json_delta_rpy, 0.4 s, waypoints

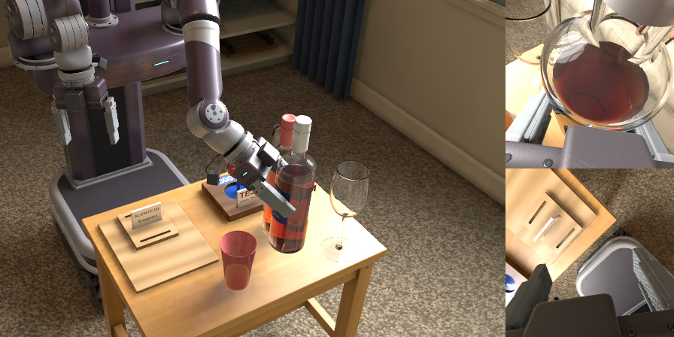R 329 -181 709, 18 1 -98, -60 -79 -11, 94. L 678 93 689, 59 51 -63, 65 -76 0, 74. Base. Camera 1357 -473 1416, -66 46 -60, 54 84 5

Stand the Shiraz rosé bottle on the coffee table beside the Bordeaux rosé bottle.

{"right": {"position": {"x": -0.5, "y": 0.3, "z": 0.2}}, "left": {"position": {"x": -4.8, "y": 17.3, "z": -65.2}, "rotation": {"roll": 0.0, "pitch": -0.5, "yaw": 9.1}, "grip": 0.68}, "base": {"forward": -0.2, "left": 0.0, "turn_left": 0.0}}
